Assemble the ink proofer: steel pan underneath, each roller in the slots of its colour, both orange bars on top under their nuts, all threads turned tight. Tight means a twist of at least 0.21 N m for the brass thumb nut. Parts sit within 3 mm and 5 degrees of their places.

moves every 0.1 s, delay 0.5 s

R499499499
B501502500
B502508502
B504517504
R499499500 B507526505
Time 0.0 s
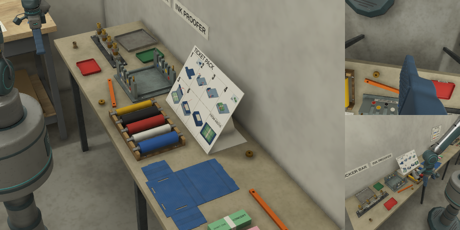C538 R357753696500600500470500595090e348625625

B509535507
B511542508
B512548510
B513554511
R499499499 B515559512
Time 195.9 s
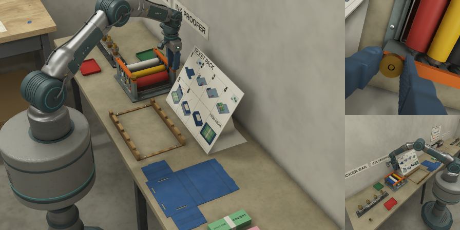C538 R498803732500600500456500590028e441698667

R501498500500516500500
R502498500500519499504
R502498500500518499500
R499498498500496500500
hold
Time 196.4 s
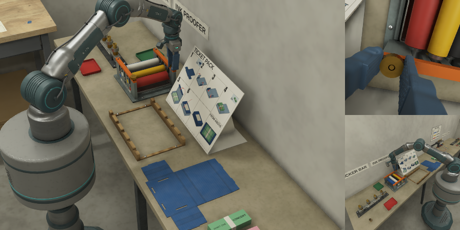C538 R499803732500600500467500595027e441699667

R498499498
hold
hold
R499499499499503500500
R499499499499506500500
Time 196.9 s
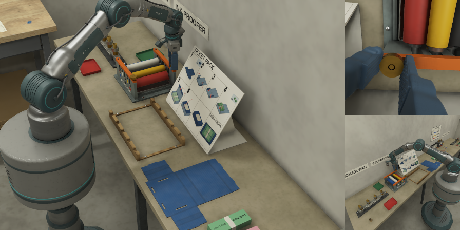C538 R499803733500600500477500597027e441699667

R499499499500506500500
hold
hold
R499499499500501500510
hold
hold
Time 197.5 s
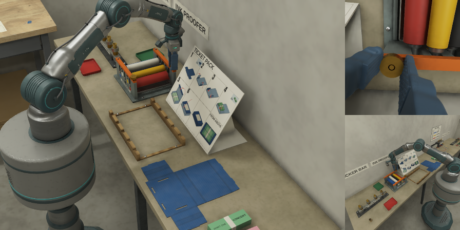C538 R499803733500600500482500598027e441700667

hold
hold
hold
hold
R500498498
hold
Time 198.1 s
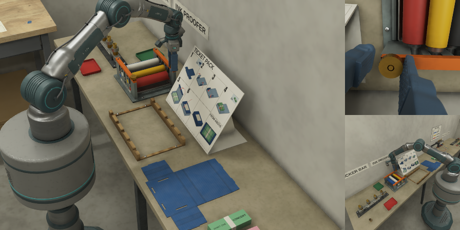C538 R499804733500600500483500599037e441700667

hold
R500492498
R499484499
R498474499
R496466498
R492458495
R487454493
R480456490
R475463487
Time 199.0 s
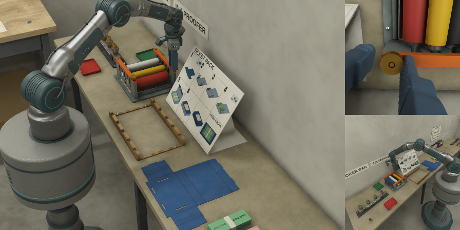C538 R499800733500600500483500599037e441697666

R473474485
R473484485
R478493488
R486497492
R493498495
